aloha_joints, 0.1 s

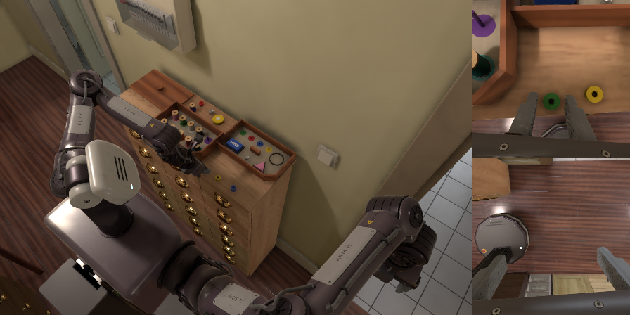R joints 7 140 -15 96 -78 49 91, 349 -530 278, 0 0 -100, 0 -100 0, 110. L joints 109 42 -120 130 -59 -27 -20, 443 118 36, 47 -10 -88, -20 -98 0, 33. Torso joints 883. Base. Camera -11 -401 1087, 44 35 -83, 59 -80 -2
[1.897, 0.738, -2.088, 2.272, -1.029, -0.476, -0.343, 0.30, 0.117, 2.446, -0.263, 1.677, -1.366, 0.853, 1.593, 1.00, 0.883, 0.000, 0.000, 0.000]

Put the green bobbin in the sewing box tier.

[1.890, 0.737, -2.092, 2.269, -1.022, -0.483, -0.349, 0.30, 0.118, 2.447, -0.263, 1.677, -1.366, 0.854, 1.593, 1.00, 0.883, 0.000, 0.000, 0.000]
